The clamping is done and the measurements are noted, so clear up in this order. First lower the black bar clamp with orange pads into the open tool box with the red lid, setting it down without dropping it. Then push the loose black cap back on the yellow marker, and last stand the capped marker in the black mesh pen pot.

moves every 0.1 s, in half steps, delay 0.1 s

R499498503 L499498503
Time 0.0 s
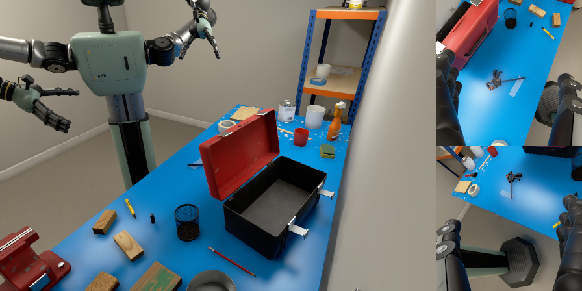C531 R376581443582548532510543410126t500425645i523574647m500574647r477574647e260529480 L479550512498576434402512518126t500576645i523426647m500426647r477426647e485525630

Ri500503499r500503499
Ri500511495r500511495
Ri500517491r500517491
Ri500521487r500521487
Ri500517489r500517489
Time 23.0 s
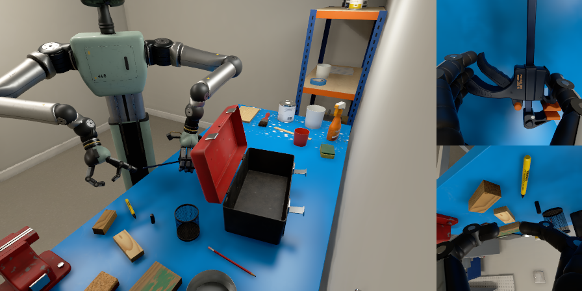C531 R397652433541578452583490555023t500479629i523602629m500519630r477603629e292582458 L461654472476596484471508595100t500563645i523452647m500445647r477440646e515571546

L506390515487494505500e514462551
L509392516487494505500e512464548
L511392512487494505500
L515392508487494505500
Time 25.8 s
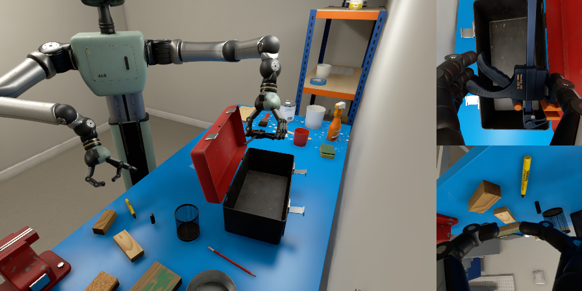C531 R397652433541578452583490555023t500479629i523602629m500519630r477603629e292581458 L540607446490586451411515544100t500563645i523452647m500445647r477440646e516554549

L522594524523488501500e487510455
L518590524523488501500e484508450
L513578520519490501500e482512450
L507566517514494501500
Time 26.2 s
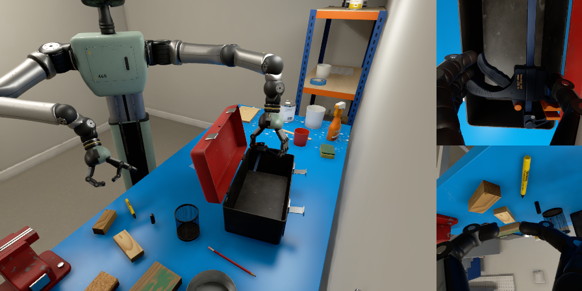C531 R397652433541578452583490555023t500479629i523602629m500519630r477603629e292582458 L546628451492594466408506538100t500563645i523452647m500445647r477440646e514557540

L504546511507496501500
L499522507
L496504505502498499500
hold
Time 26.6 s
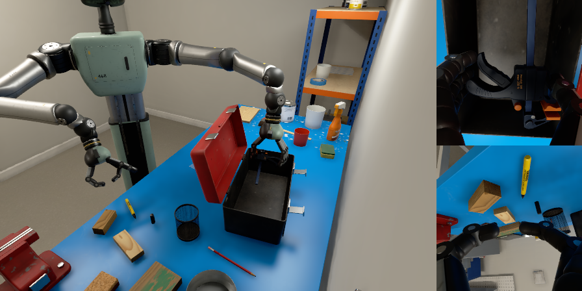C531 R397652433541578452583491555023t500479629i523602629m500519630r477603629e292582458 L547637452492595470406503535100t500563645i523452647m500445647r477440646e512560536

hold
hold
hold
L496524500498498501500
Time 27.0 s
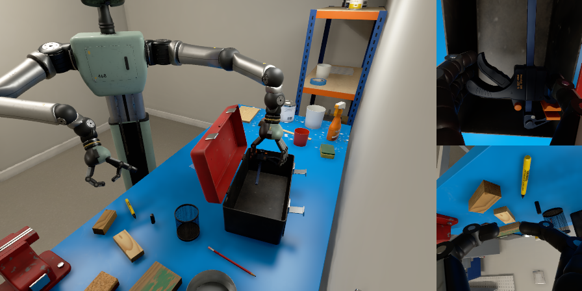C531 R397652433541578452583490555023t500479629i523602629m500519630r477603629e292582458 L547637452492595471406503535100t500563645i523452647m500445647r477440646e512560535

L493552499497496499500
L494568506497494499500
L497572511
L500572512498496501500
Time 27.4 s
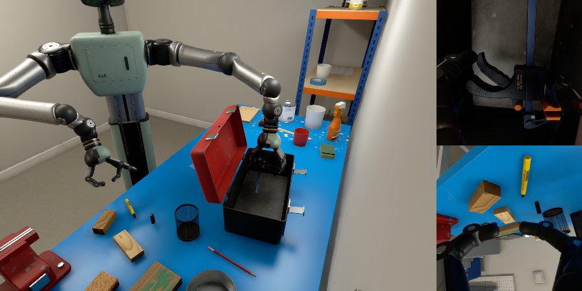C531 R397652433541578452583490555023t500479629i523602629m500519630r477603629e292582458 L546649452493595469405504532100t500563645i523452647m500445647r477440646e512565536

L500572512
L499568514499498498500
L500554512499498498500
L500538509
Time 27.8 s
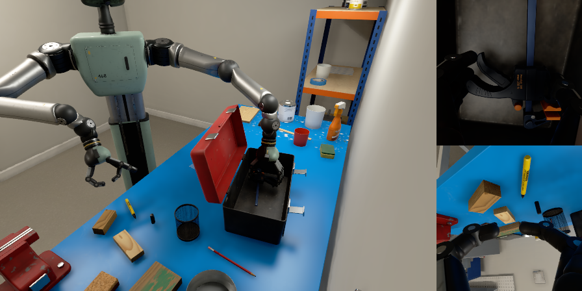C531 R397652433541578452583490555023t500479629i523602629m500519630r477603629e292582458 L547664454493595468405503530100t500563645i523452647m500445647r477440646e511573536

L499524507
L497516506
L496510505
L497506504
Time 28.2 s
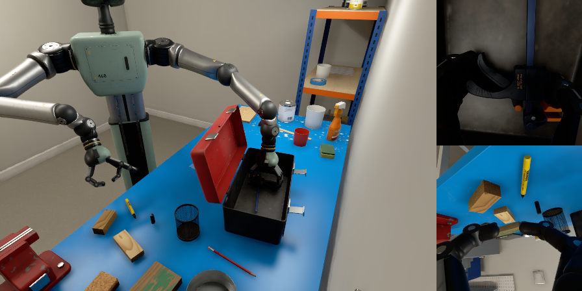C531 R397652433541578452583490555023t500479629i523602629m500519630r477603629e292582458 L547671455494595468405503530100t500563645i523452647m500445647r477440646e510577535

hold
hold
hold
L497502504t500484502i500504500m500509501r500513502
Lt500499500i500499500m500500501r500500501
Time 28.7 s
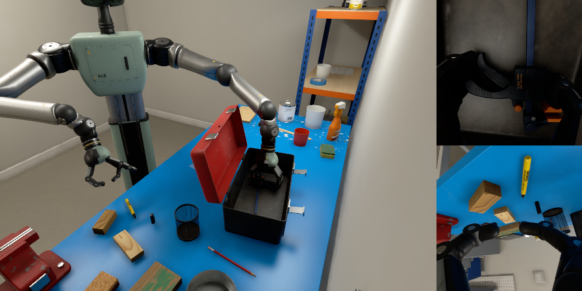C531 R397652433541578452583490555023t500479629i523602629m500519630r477603629e292582458 L547672455494595468405504530100t500563645i523453648m500445647r477440646e509577534

Lt500501500m500499500r500499500
L497502504498498501500i500499500
Lt500500501i500499500m500500499r500499500
Li500498500m500499500
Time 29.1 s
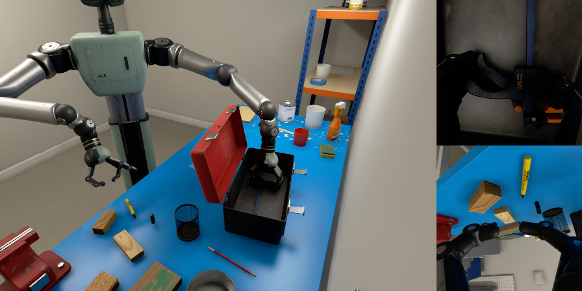C531 R397652433541578452583490555023t500479629i523602629m500519630r477603629e292582458 L547672455494595468404504529105t500566644i523452648m500443647r477438646e510577535

Lt500503500i500494500m500495500r500496500
Lt500505500i500487500m500490500r500493501
Lt500506500i500485500r500492501
Li500488499m500495500r500494501
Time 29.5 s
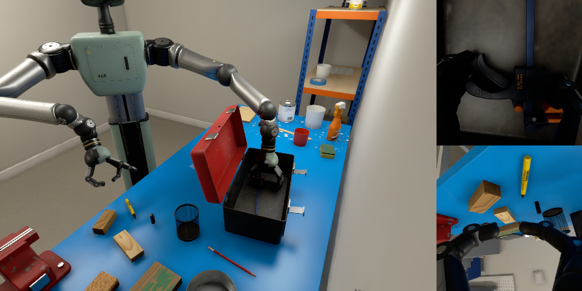C531 R397652433541578452583490555023t500479629i523602629m500519630r477603629e292582458 L547672455494594468404504529109t500567645i523448648m500440647r477435646e510577535

Lt500503500
Lt500501500r500500501
Lt500500499r500503500
Lt500497500
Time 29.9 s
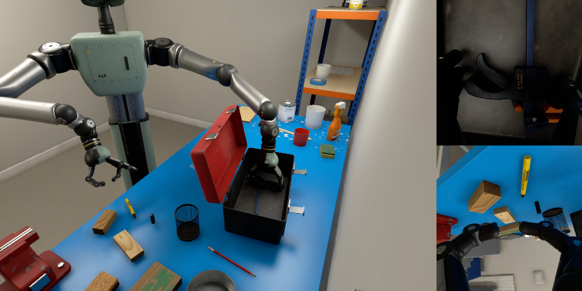C531 R397652433541578452583490555023t500479629i523602629m500519630r477603629e292582458 L547672455494594468404503529121t500572645i523434647m500433647r477427647e510577535

Lt500496501r500505500
Lr500501500
L497500504t500492502i500502500m500502500r500503501
L498490505t500488503i500505501m500505501r500504502
L499470507t500486503i500506501m500506501r500506502
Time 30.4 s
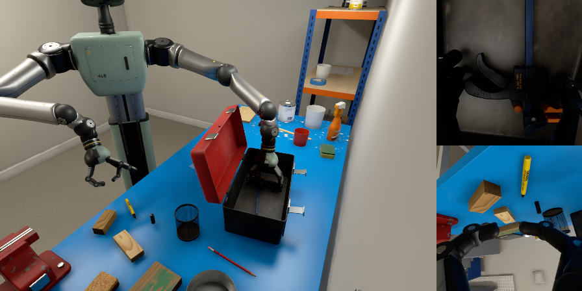C531 R397652433541578452583490555023t500479629i523602629m500519630r477603629e292582458 L547672455493594468404503529120t500571644i523434647m500434647r477430646e510577535

L502452512501500493500i500504501e519468526
L506440524505498484500t500505499i500496499m500496499r500501499
L507444530509496475500t500508498m500495499
L509460529511496466500
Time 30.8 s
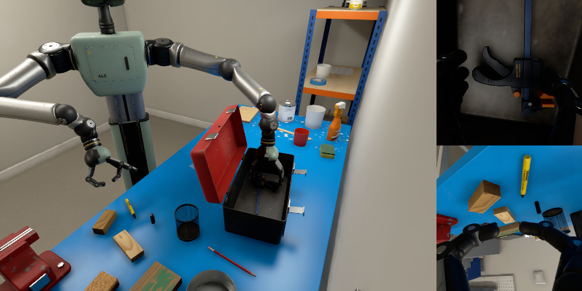C531 R397652433541578452583490555023t500479629i523602629m500519630r477603629e292582458 L549663458500595470404509528104t500560647i523439648m500438648r477435648e514571542

L511474524511498466500
L508486514507498480500
hold
L497500504502500499500
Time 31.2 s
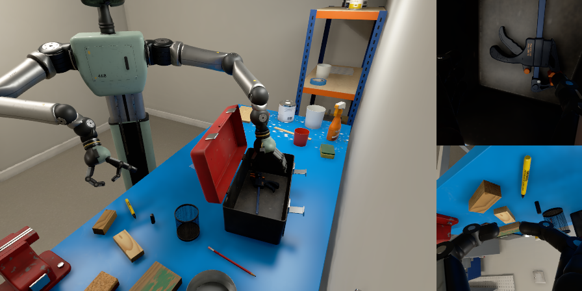C531 R397652433541578452583490555023t500479629i523602629m500519630r477603629e292582458 L552657463520595476408527527116t500567645i523434647m500434647r477434647e516568548

hold
hold
L503494505502500495500
L512492509502498492500
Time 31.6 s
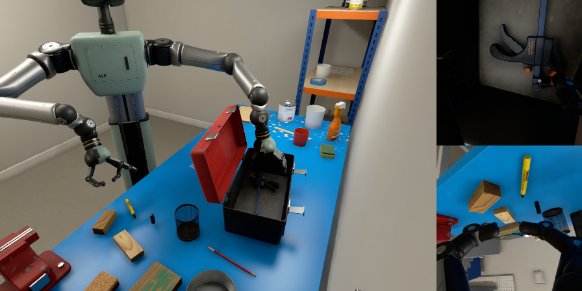C531 R397652433541578452583490555023t500479629i523602629m500519630r477603629e292582458 L552658463521595477408527527116t500568645i523434647m500434647r477434647e516568548

L515492510503498489500
L515492510503498489500
L513492511503500489500
L516490509503500489500
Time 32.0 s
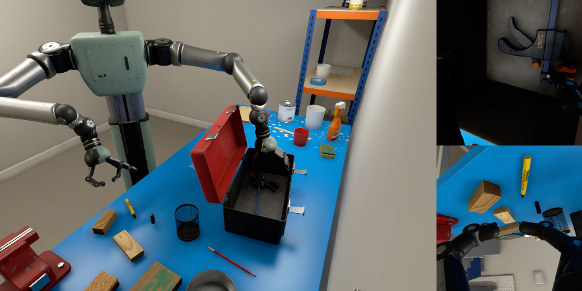C531 R397652433541578452583490555023t500479629i523602629m500519630r477603629e292582458 L555657465528594480409533527116t500568645i523434647m500434647r477434647e516568548

L521492497502504492500
L524496485501510497500
L529496478500512500500
L531496474500512500500r500498500
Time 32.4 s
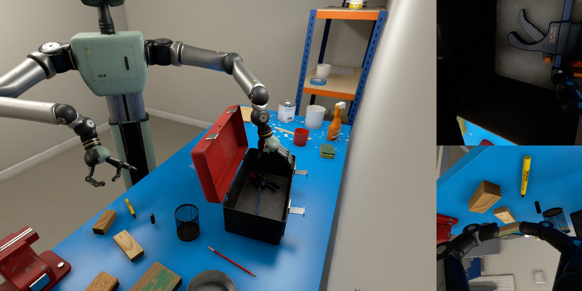C531 R397652433541578452583490555023t500479629i523602629m500519630r477603629e292582458 L559656465532593481412537530115t500568645i523435647m500435647r477435647e515568547

L530496472500514500500i500498500m500497499r500497499
L529498470499514498500
L529496470499514498500m500496499r500496499
L529496473502514499500i500497499r500496499
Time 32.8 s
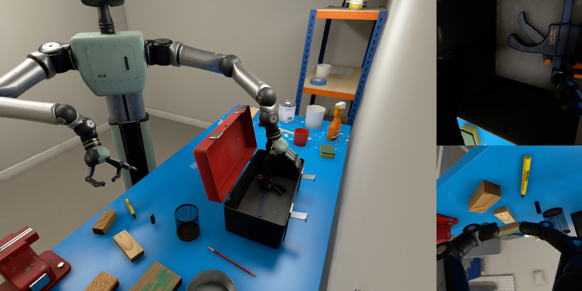C531 R397652433541578452583490555023t500479629i523602629m500519630r477603629e292582458 L566656459530593477415536538115t500568645i523435647m500435647r477436647e513569539

L526496472500514500500r500496499
L521494475499512498500i500497499m500496499r500496499
L511494487
Lr500496499
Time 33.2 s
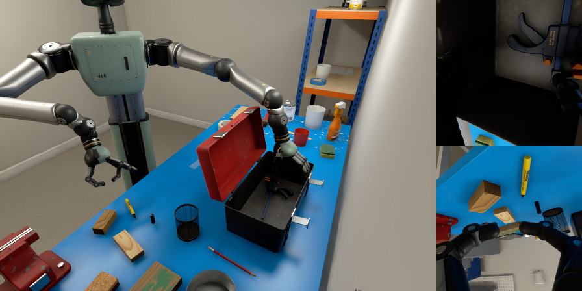C531 R397652433541578452583490555023t500479629i523602629m500519630r477603629e292582458 L572656453527593474419536547116t500568645i523434647m500434647r477434647e507570526

Li500499500
L496496505500500500500
hold
hold
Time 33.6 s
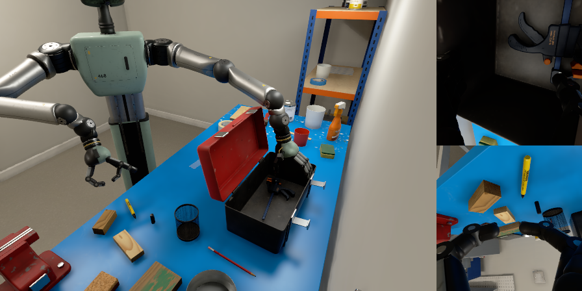C531 R397652433541578452583491555023t500479629i523602629m500519630r477603629e292582458 L573656451527593474420537548117t500568645i523433647m500433647r477433647e506570525

L489480506t500502500i500497499m500496499r500495499
L485458510
L487434518i500499500m500499500r500499500
L491416521r500502500
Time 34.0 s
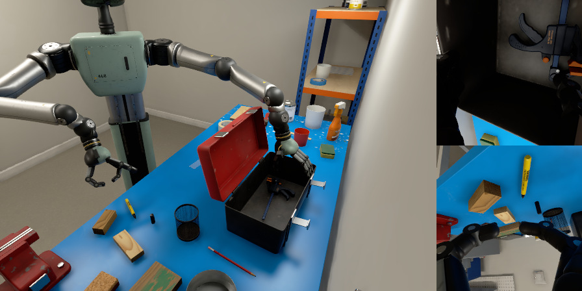C531 R397652433541578452583490555023t500479629i523602629m500519630r477603629e292582458 L572652452528593474421537548122t500570645i523431646m500430646r477429646e509568529

L492400515498500501500m500502501r500502501e515450524
L490394507496500502500
L482394496492500502500
L472398486488500502500r500501500
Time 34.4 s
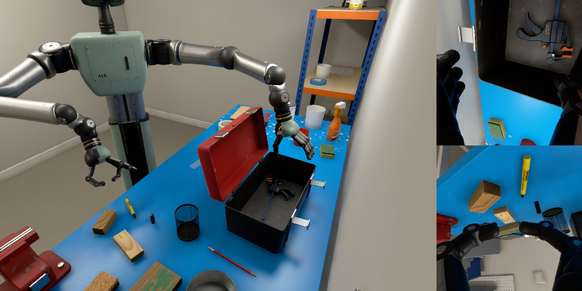C531 R397652433541578452583490555023t500479629i523602629m500519630r477603629e292581458 L571631455527592472421538548121t500570645i523431646m500431647r477431646e513557538

L463398479485500501500
L458400477483502502500
L454404477480502504500
L448404476477502503500e506478528
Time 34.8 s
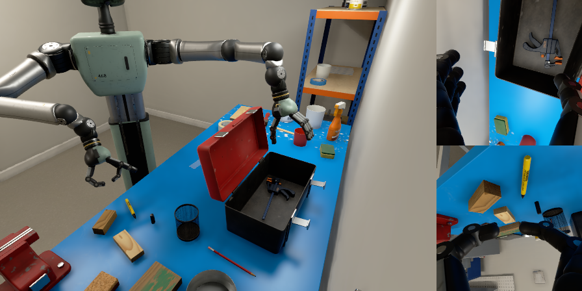C531 R397652433541578452583490555023t500479629i523602629m500519630r477603629e292582458 L565609451526589462421542544121t500570645i523431646m500432647r477432647e515551545

L445410478477502503500
L439410476474504503500
L432418475472504504500
L424424478471504505500
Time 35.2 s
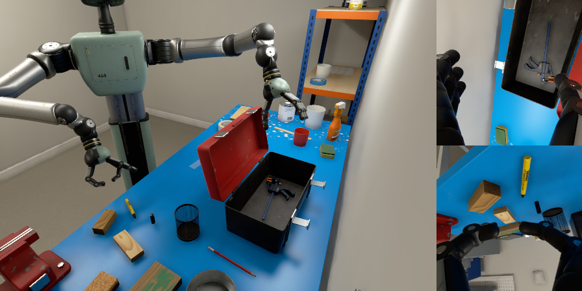C531 R397652433541578452583490555023t500479629i523602629m500519630r477603629e292581458 L553589445524581447420548537121t500570645i523431646m500432647r477432646e517548553

L415436482468504504500
L406450487467504502500
L397466490465504503500
L391484496466506505500
